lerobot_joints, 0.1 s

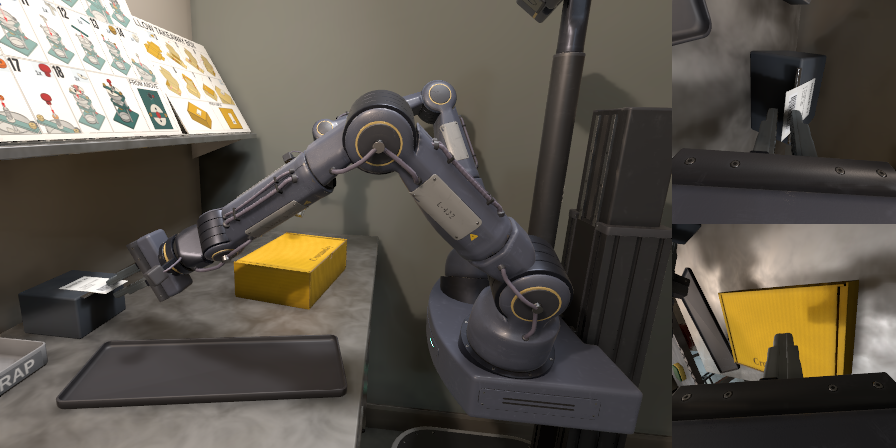R joints 6 19 14 93 7 55 13, 504 -126 152, 20 52 -83, -16 -82 -55, 0. L joints 0 46 -2 80 41 -11 32, 753 224 76, 88 -2 -48, 48 -1 88, 14. Torso joints 354. Base. Camera 290 839 365, 12 -96 -24, -99 -13 3
{"right_j1.pos": 6.5, "right_j2.pos": 19.1, "right_j3.pos": 13.9, "right_j4.pos": 93.2, "right_j5.pos": 7.4, "right_j6.pos": 55.3, "right_j7.pos": 13.2, "right_grip.pos": 0, "left_j1.pos": -0.4, "left_j2.pos": 45.6, "left_j3.pos": -2.0, "left_j4.pos": 79.9, "left_j5.pos": 41.2, "left_j6.pos": -10.6, "left_j7.pos": 32.0, "left_grip.pos": 13, "t1.pos": 354.4, "forward.pos": 0.0, "left.pos": 0.0, "turn_left.pos": 0.0}

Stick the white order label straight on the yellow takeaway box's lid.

{"right_j1.pos": 6.5, "right_j2.pos": 19.1, "right_j3.pos": 13.9, "right_j4.pos": 93.2, "right_j5.pos": 7.4, "right_j6.pos": 55.3, "right_j7.pos": 13.2, "right_grip.pos": 0, "left_j1.pos": -0.9, "left_j2.pos": 45.6, "left_j3.pos": -2.8, "left_j4.pos": 79.8, "left_j5.pos": 41.8, "left_j6.pos": -10.2, "left_j7.pos": 31.8, "left_grip.pos": 10, "t1.pos": 354.4, "forward.pos": 0.1, "left.pos": -0.1, "turn_left.pos": 0.0}
